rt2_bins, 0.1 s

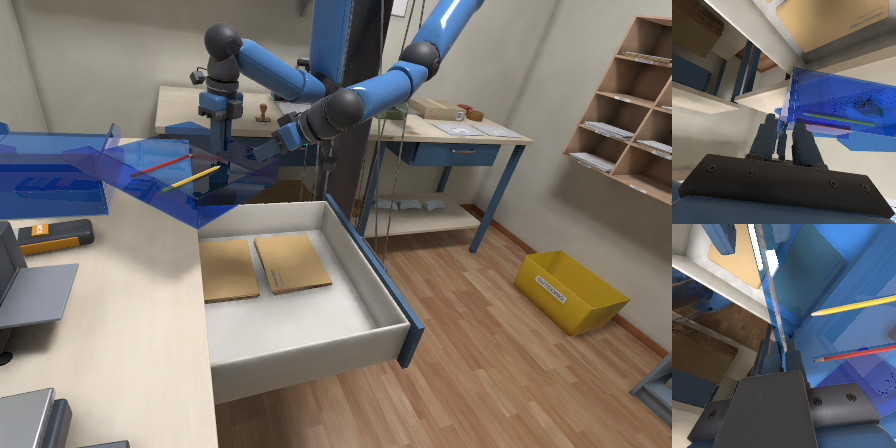R 185 -474 306, -2 -4 -100, 70 -72 1, 10. L 275 -386 326, -56 -55 -62, 69 -72 2, 26. Camera 1024 -554 629, -76 39 -52, 36 92 16

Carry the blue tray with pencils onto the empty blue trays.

0 128 127 128 128 128 128 255 131 131 132 128 128 128 167
